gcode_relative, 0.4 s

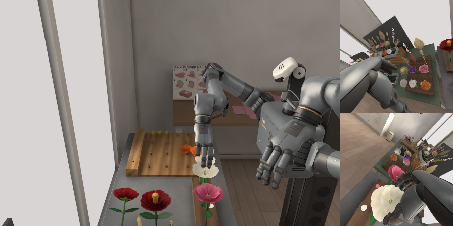R 424 144 282, 1 0 -100, 11 99 0, 75, tips 16 0 124, 28 91 124, 6 93 124, -13 41 64. L 299 478 472, 1 0 -100, -82 -58 -1, 96, tips 17 13 122, 29 -106 123, 6 -107 125, -18 -107 121. Base. Camera 594 1067 910, -3 -91 -42, -100 4 -1

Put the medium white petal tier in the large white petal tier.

T1 G91 G1 X-2.8 Y1.9 Z-10.1 A0.0 B0.0 C0.0 S60.5
